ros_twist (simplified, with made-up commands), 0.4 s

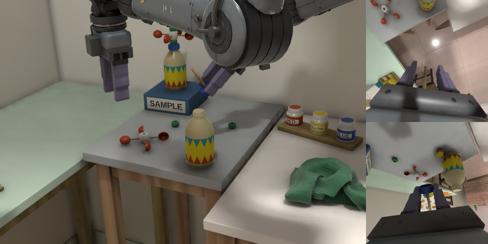R 333 -181 159, 51 44 -74, -75 65 -14, 33. L 395 118 246, 0 0 -100, -82 57 0, 50. Base. Camera -145 859 571, 43 -81 -40, -89 -45 -4

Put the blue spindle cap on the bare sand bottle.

right_twist: {linear: {x: -0.031, y: 0.117, z: 0.037}, angular: {x: 0.60, y: -0.37, z: -0.04}}
right_gripper: {position: 0.000}
left_twist: {linear: {x: -0.048, y: -0.012, z: -0.015}, angular: {x: 0.00, y: 0.00, z: 0.54}}
left_gripper: {position: 0.050}
cmd_vel: {linear: {x: 0.000, y: 0.000}, angular: {z: 0.000}}
